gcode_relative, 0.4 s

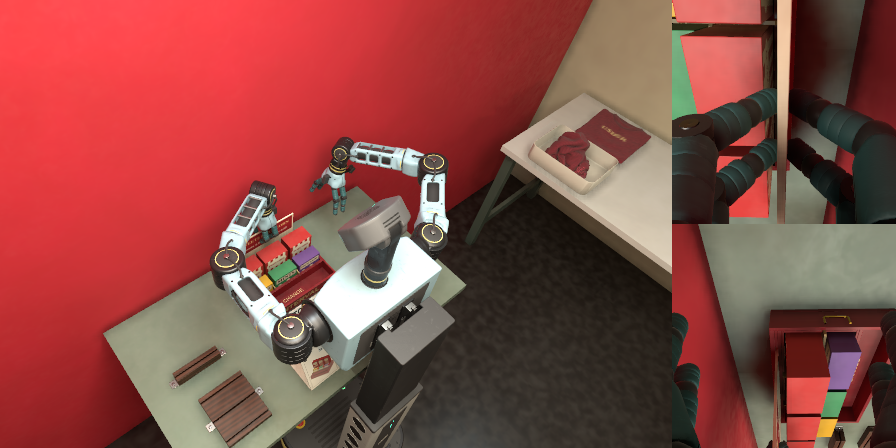R 521 -270 206, 0 22 -98, -100 0 0, 112, tips 19 -66 131, 19 66 131, -19 66 131, -19 -67 131. L 534 -4 179, -1 -1 -100, 100 1 -1, 0, tips 19 8 130, 19 -8 131, -19 -9 131, -19 7 131. Base. Camera -325 562 1548, 43 -45 -78, -64 -76 9

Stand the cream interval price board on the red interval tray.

T1 G91 G1 X0.3 Y-0.1 Z-0.2
T2 G91 G1 X0.6 Y0.9 Z-1.1 A0.0 B0.0 C0.0 S47.9
T2 M100 (thumb) -0.1 26.7 1.3
T2 M100 (index) 0.0 -25.3 0.3
T2 M100 (middle) 0.0 -25.2 0.3
T2 M100 (ring) 0.0 27.8 0.3
